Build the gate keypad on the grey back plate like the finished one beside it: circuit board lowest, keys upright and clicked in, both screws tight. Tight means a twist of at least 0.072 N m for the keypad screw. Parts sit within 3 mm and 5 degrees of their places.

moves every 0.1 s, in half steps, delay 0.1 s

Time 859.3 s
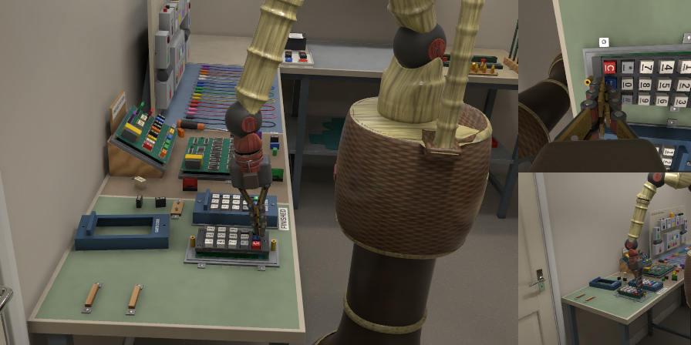C526 R510678546518598500402518501000e536514568

R501528502
R501526502
R501526502
R501522502
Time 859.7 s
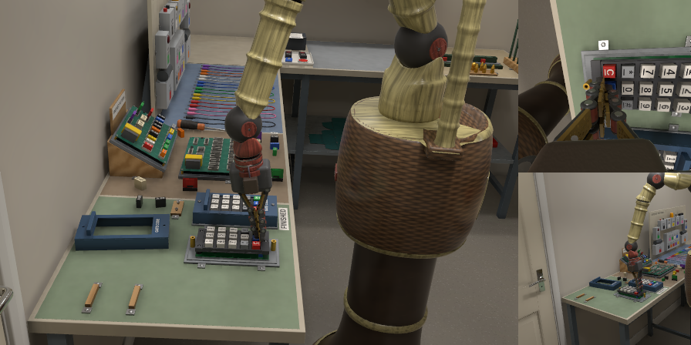C526 R510680546517598500402517501000e534516567

R501506502
R502486499
R502480489
R502478476
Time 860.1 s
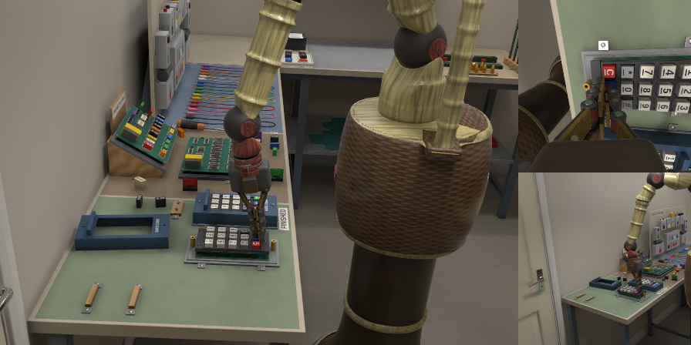C526 R510679545518598500402518501000e535516567

R506488471
R505496469
R503512480
R500522493
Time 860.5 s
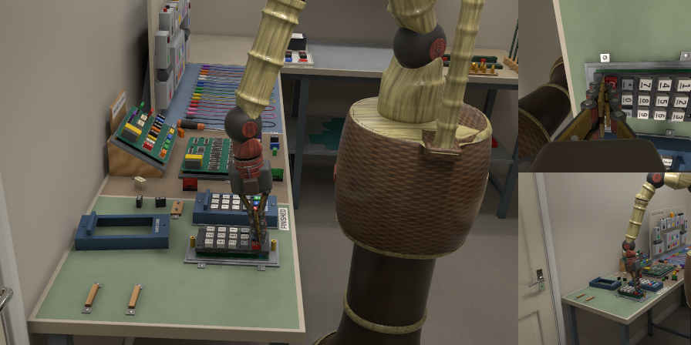C526 R510678539518598500402518501000e537515564

R501526502
R502524503
R502524503
R502520503
